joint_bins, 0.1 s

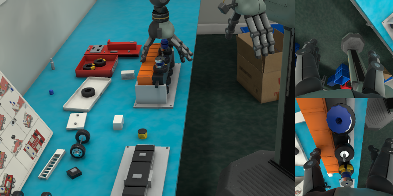R joints 117 37 -121 122 -67 10 29, 447 -179 126, 1 0 -100, -79 61 -1, 126, tips 0 -73 146, 23 100 132, 0 73 147, -23 100 131. L joints -27 137 50 124 -74 39 -109, 421 243 318, 0 0 -100, 0 -100 0, 126, tips 0 76 145, 23 -74 147, 0 -74 147, -23 -74 147. Torso joints 687. Base. Camera 1194 1143 808, -40 -78 -49, -87 49 -7

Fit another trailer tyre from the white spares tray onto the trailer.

129 128 129 128 127 130 129 255 128 133 129 128 128 128 128 124 129 128 128 128 128 128 128 128 128 128 128 255 128 128 128 128 128 128 128 128 128 128 128 128 128 128 128 128
